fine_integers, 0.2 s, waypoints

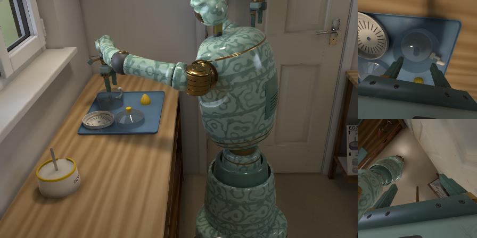R 114 -503 1104, 0 0 -100, 0 -100 0, 110. L 643 99 909, 0 -1 -100, 27 -96 1, 70. Base. Camera -457 1405 1651, 43 -76 -49, -88 -47 -5
11413,-50252,110396,31416,1,-13,11000,64347,9885,90936,31041,4317,-83,6995,0,0,0

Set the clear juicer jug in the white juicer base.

11393,-50267,110388,31417,1,-8,11000,64751,9929,90872,31093,4324,19,4395,1,9,1
